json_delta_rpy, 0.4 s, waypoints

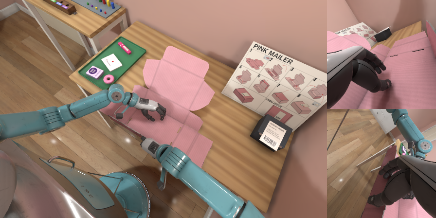R 361 -86 861, 19 1 -98, 4 100 1, 62, tips 15 9 125, 21 85 125, 4 86 125. L 496 -5 824, 0 -43 -90, -60 72 -35, 28, tips 15 -27 124, 21 -69 125, 4 -70 125. Base. Camera 240 -197 1553, 38 24 -89, 57 -82 2

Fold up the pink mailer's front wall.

{"right": {"position": {"x": 52.1, "y": 3.2, "z": -0.4}, "rotation": {"roll": 0.0, "pitch": 13.1, "yaw": -1.4}, "grip": 0.71, "thumb": {"thumb_x": 0.0, "thumb_y": -4.0, "thumb_z": 0.0}, "index": {"index_x": 0.0, "index_y": 3.0, "index_z": 0.0}, "middle": {"middle_x": -2.2, "middle_y": 5.5, "middle_z": 0.0}}, "left": {"position": {"x": -1.8, "y": 1.4, "z": -8.2}, "rotation": {"roll": 0.0, "pitch": 0.4, "yaw": 0.0}, "grip": 0.46, "thumb": {"thumb_x": -2.3, "thumb_y": 16.2, "thumb_z": 1.4}, "index": {"index_x": 0.0, "index_y": -0.2, "index_z": 0.0}, "middle": {"middle_x": 0.0, "middle_y": -0.3, "middle_z": 0.2}}, "base": {"forward": 0.0, "left": 0.1, "turn_left": 0.0}}
